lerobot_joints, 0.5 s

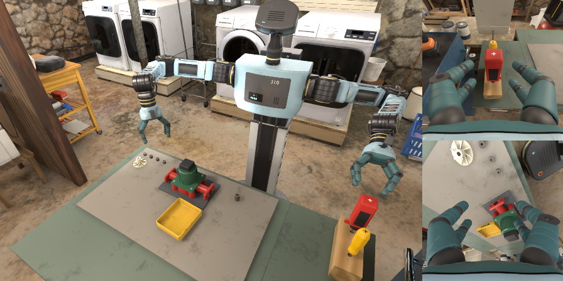R joints 108 73 -99 100 -78 87 65, 484 -346 191, 13 17 -98, -78 62 0, 79, tips 19 -48 131, 19 48 131, -19 48 131, -19 -48 131. L joints 106 120 -102 135 -114 37 -68, 458 425 233, 89 -4 -46, -4 -100 -1, 62, tips 19 40 131, 19 -39 131, -19 -39 131, -19 39 131. Torso joints 726. Base. Camera 1096 223 766, -71 -36 -60, -44 90 -2
{"right_j1.pos": 108.1, "right_j2.pos": 73.3, "right_j3.pos": -98.6, "right_j4.pos": 99.6, "right_j5.pos": -78.3, "right_j6.pos": 86.6, "right_j7.pos": 65.2, "right_grip.pos": 71, "right_thumb_x.pos": 18.6, "right_thumb_y.pos": -47.9, "right_thumb_z.pos": 131.3, "right_index_x.pos": 18.6, "right_index_y.pos": 47.7, "right_index_z.pos": 130.9, "right_middle_x.pos": -18.6, "right_middle_y.pos": 47.8, "right_middle_z.pos": 130.9, "right_ring_x.pos": -18.6, "right_ring_y.pos": -47.7, "right_ring_z.pos": 130.9, "left_j1.pos": 106.4, "left_j2.pos": 120.2, "left_j3.pos": -101.9, "left_j4.pos": 135.1, "left_j5.pos": -113.9, "left_j6.pos": 36.7, "left_j7.pos": -68.2, "left_grip.pos": 56, "left_thumb_x.pos": 18.6, "left_thumb_y.pos": 40.0, "left_thumb_z.pos": 131.0, "left_index_x.pos": 18.6, "left_index_y.pos": -38.7, "left_index_z.pos": 131.3, "left_middle_x.pos": -18.6, "left_middle_y.pos": -38.7, "left_middle_z.pos": 131.3, "left_ring_x.pos": -18.6, "left_ring_y.pos": 38.7, "left_ring_z.pos": 131.2, "t1.pos": 725.6, "forward.pos": 0.0, "left.pos": 0.0, "turn_left.pos": 0.0}

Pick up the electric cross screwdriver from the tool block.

{"right_j1.pos": 108.1, "right_j2.pos": 73.4, "right_j3.pos": -98.6, "right_j4.pos": 99.7, "right_j5.pos": -78.3, "right_j6.pos": 86.6, "right_j7.pos": 65.2, "right_grip.pos": 72, "right_thumb_x.pos": 18.6, "right_thumb_y.pos": -48.4, "right_thumb_z.pos": 130.5, "right_index_x.pos": 18.6, "right_index_y.pos": 48.1, "right_index_z.pos": 130.9, "right_middle_x.pos": -18.6, "right_middle_y.pos": 48.1, "right_middle_z.pos": 130.9, "right_ring_x.pos": -18.6, "right_ring_y.pos": -48.1, "right_ring_z.pos": 130.9, "left_j1.pos": 106.5, "left_j2.pos": 107.5, "left_j3.pos": -113.2, "left_j4.pos": 125.8, "left_j5.pos": -130.4, "left_j6.pos": 28.7, "left_j7.pos": -53.8, "left_grip.pos": 45, "left_thumb_x.pos": 18.6, "left_thumb_y.pos": 37.6, "left_thumb_z.pos": 131.3, "left_index_x.pos": 18.6, "left_index_y.pos": -37.3, "left_index_z.pos": 131.5, "left_middle_x.pos": -18.6, "left_middle_y.pos": -37.3, "left_middle_z.pos": 131.5, "left_ring_x.pos": -18.6, "left_ring_y.pos": 37.3, "left_ring_z.pos": 131.5, "t1.pos": 725.6, "forward.pos": -0.1, "left.pos": -0.2, "turn_left.pos": 0.0}
